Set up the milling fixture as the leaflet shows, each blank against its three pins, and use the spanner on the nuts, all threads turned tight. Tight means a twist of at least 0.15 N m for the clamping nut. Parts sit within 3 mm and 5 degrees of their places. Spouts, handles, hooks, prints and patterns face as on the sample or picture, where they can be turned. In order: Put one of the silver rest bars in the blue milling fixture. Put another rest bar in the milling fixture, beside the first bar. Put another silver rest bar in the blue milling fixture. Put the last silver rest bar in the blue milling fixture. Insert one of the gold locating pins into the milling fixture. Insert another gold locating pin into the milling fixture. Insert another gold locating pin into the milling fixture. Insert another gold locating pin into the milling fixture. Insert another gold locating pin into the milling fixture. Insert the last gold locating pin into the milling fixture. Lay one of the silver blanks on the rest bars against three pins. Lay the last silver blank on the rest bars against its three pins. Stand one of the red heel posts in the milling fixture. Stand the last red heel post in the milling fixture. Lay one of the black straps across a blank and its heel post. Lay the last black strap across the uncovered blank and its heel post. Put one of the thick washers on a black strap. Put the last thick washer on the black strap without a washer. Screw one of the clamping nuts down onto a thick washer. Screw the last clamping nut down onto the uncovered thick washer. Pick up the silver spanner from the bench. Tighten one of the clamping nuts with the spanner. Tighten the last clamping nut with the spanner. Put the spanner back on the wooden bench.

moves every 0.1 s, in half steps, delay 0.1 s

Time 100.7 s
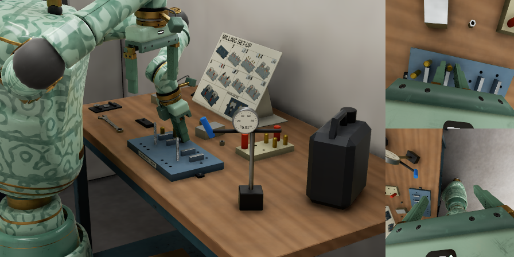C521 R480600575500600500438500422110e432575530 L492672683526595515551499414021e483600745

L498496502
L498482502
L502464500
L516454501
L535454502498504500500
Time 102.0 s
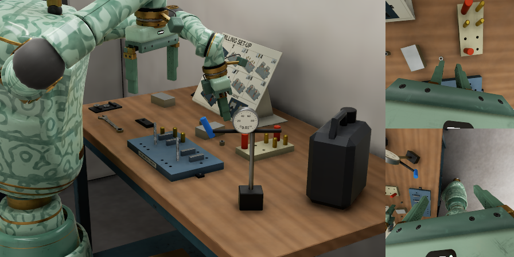C521 R480600575500600500438500422110e432576530 L525655683521598503519499402027e482600747

L598504500499534504500
L589512499501530504500
L567518502500522502500
L543518502500512500500
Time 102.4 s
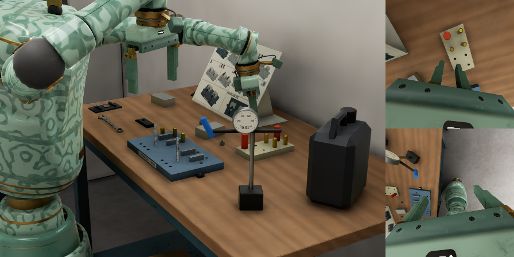C521 R480600575500600500438500422110e432576530 L545656683516599498495499400027e485605736

L521514502
hold
hold
L500498500
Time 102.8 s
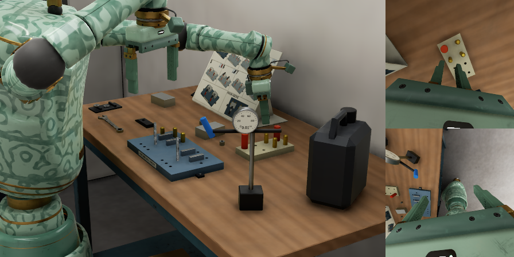C521 R480600575500600500438500422110e432576530 L551659684515599498490499401027e486607730

hold
L500502498
L499518496
L501536496
L502546498
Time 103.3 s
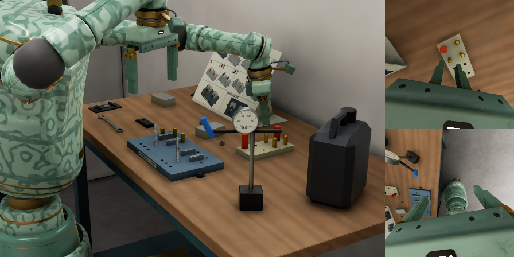C521 R480600575500600500438500422110e432576530 L551660683516599498490499400027e486608730

L502546498
L502542498
L502538500
L500522500
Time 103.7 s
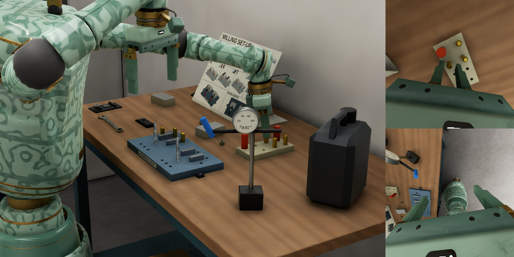C521 R480600575500600500438500422110e432576530 L552670683516599498490499400027e485613728

hold
L498498500
L498498500500500500473
hold
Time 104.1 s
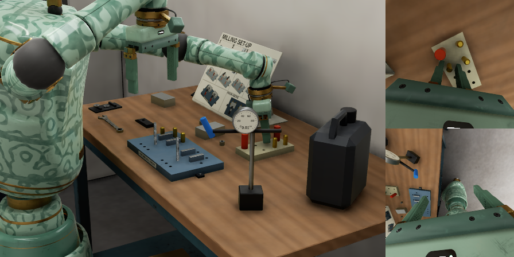C521 R480600575500600500438500422110e432576530 L552673683516599498490499400027e485614727

hold
hold
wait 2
L500482500
L496462499500502500500
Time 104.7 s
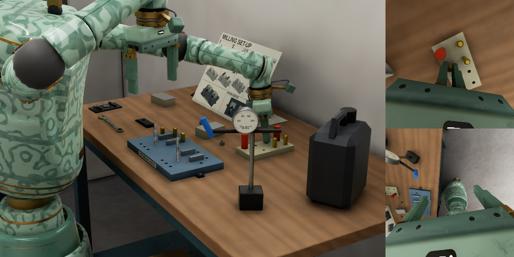C521 R480600575500600500438500422110e432576530 L552673683516599498490499400011e485614727

L481446495500510500500
L460442493500520500500
L441440487498530500500
L425444482498536502500
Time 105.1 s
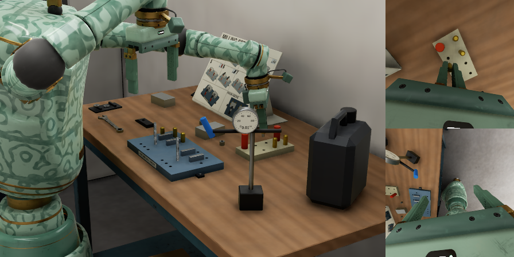C521 R480600575499600501438500422110e432576530 L548663682516599497483499401011e485610732

L414452478500538502500e492474544
L409464472500538502500
L405482469500538502500
L402496468500538502500
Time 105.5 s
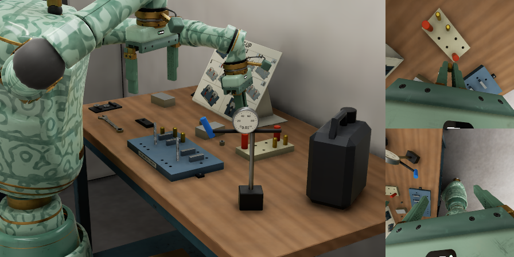C521 R480600575499600501438500422110e432576530 L531653677515599492458500409011e483606742

L402510468500540502500
L404520467500540502500
L406530467500538502500
L411536468500538502500
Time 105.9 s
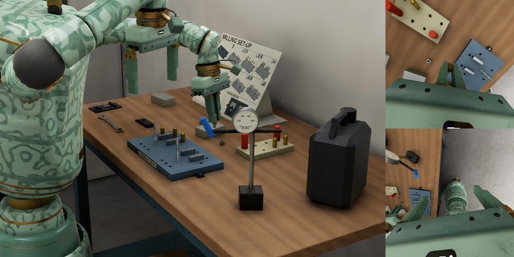C521 R480600575499600501438500422110e432576530 L512654671513599489434500425011e482607745

L421540472498534502500
L437540479498530502500
L459538487500522500500
L478530494500514500500
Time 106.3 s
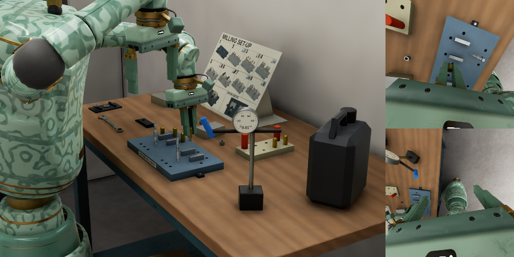C521 R480600575499600500438500422110e432576530 L496662665509599486418499443011e482614744

L491516498500508500500
hold
hold
L500506502
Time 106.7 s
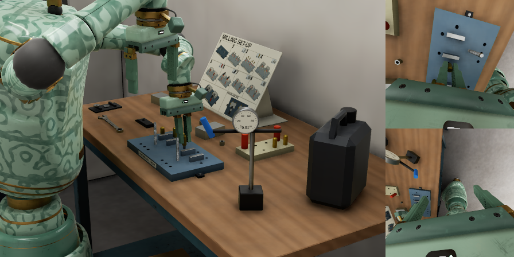C521 R480600575500600500438500422110e432576530 L493667664508599486414500449011e481617744

L501514504
L499514504
L498510502
L498510500
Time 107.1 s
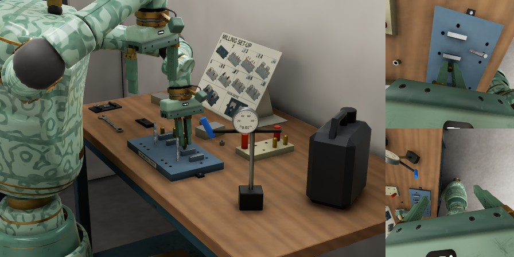C521 R480600575500600500438500422110e432576530 L493669665508599486414500449011e481619744

L500512500
L500520500
L500526500
L500530498
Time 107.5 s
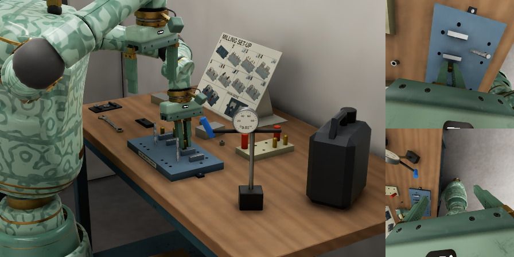C521 R479600575500600500438500422110e432576530 L493671665508599486414500449011e480620744

L500530498
L500532498
hold
hold
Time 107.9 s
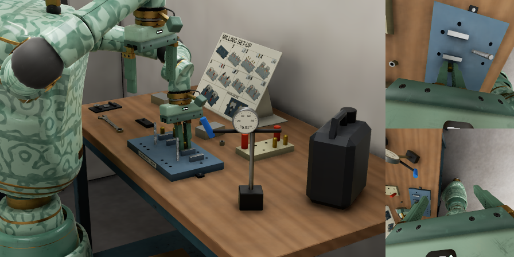C521 R479600575500600500438500422110e432576530 L493672665509599486414500449011e480621744

L500520498
L500510500
L500504500
L500498500
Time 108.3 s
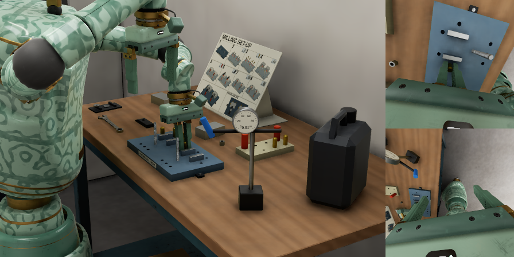C521 R480600575499600500438500422110e432576530 L493672665508599486414500449011e480621744

hold
hold
L500498500500500500510
hold
hold
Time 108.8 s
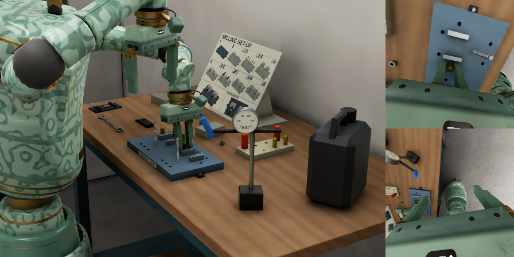C521 R480600575500600500438500422110e432576530 L493672665508599486414500449021e480621744

hold
L498496500
L498480500
L502460502
L519448503500494498500
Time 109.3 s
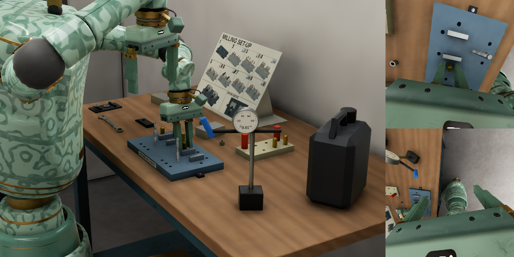C521 R480600575500600500438500422110e432576530 L493670665508599486414500449021e480620744

L538446507498484498500
L561450511498474498500
L580454513498466498500
L586456514495464497500
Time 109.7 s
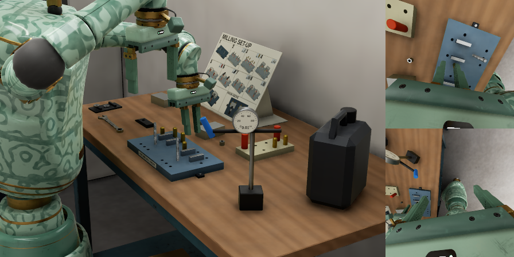C521 R480600575500600500438500422110e432576530 L501660666511598486420500440021e482612745

L588458516495464495505
L589460518497462494500
L590462515497462494500
L590468515497462494500
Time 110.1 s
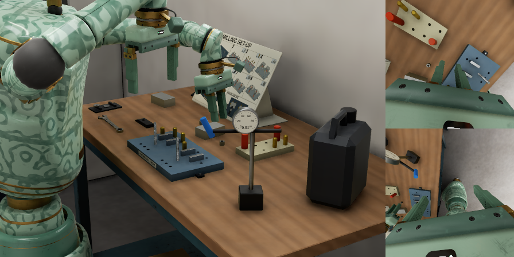C521 R480600575500600500438500422110e432576530 L519651669516598486439499421026e483606743

L592478515499464492500
L594496515499464492500
L592516515499464492500
L585536517499464492500
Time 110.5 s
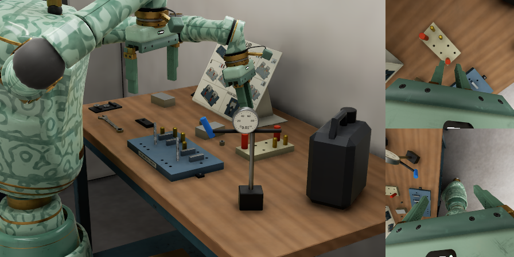C521 R480600575500600500438500422110e432575530 L539646672523597490462499408026e485603737

L574548515498464490500
L551550509499472492500
L527542503501480494500
L510524500
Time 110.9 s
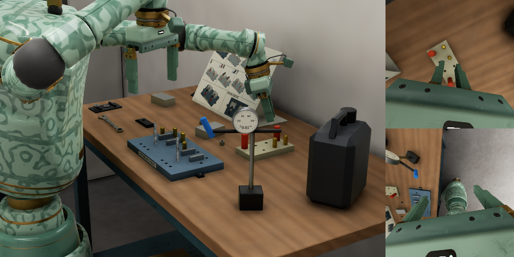C521 R480600575500600500438500422110e432576530 L554655675528596495486499401026e486607728

L502510500
L498500500500500498500
L498500500
hold
